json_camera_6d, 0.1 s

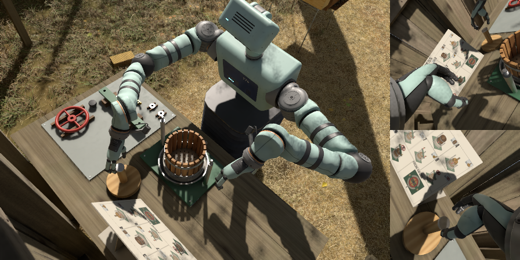R -263 115 958, -8 55 83, -41 74 -54, 50, tips 13 8 105, 18 71 105, 4 71 105. L 100 153 853, -8 55 83, 86 -38 34, 44, tips 12 -11 105, 18 -68 106, 3 -68 105. Base. Camera 1042, 8 -55 -83
{"right": {"position": [-0.263, 0.115, 0.958], "rotation": [0.910, 0.380, -0.165, -0.406, 0.740, -0.535], "gripper": 0.050, "thumb": [0.013, 0.008, 0.105], "index": [0.018, 0.071, 0.105], "middle": [0.004, 0.071, 0.105]}, "left": {"position": [0.100, 0.153, 0.853], "rotation": [-0.505, -0.742, 0.441, 0.859, -0.384, 0.338], "gripper": 0.044, "thumb": [0.012, -0.011, 0.105], "index": [0.018, -0.068, 0.106], "middle": [0.003, -0.068, 0.105]}, "base": [0.000, 0.000, 0.000]}

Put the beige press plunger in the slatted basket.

{"right": {"position": [-0.267, 0.124, 0.970], "rotation": [0.910, 0.379, -0.166, -0.406, 0.740, -0.536], "gripper": 0.050, "thumb": [0.013, 0.009, 0.104], "index": [0.017, 0.071, 0.105], "middle": [0.004, 0.071, 0.105]}, "left": {"position": [0.100, 0.153, 0.853], "rotation": [-0.505, -0.741, 0.442, 0.859, -0.384, 0.338], "gripper": 0.044, "thumb": [0.012, -0.011, 0.105], "index": [0.018, -0.069, 0.105], "middle": [0.002, -0.069, 0.106]}, "base": [0.000, 0.000, 0.000]}
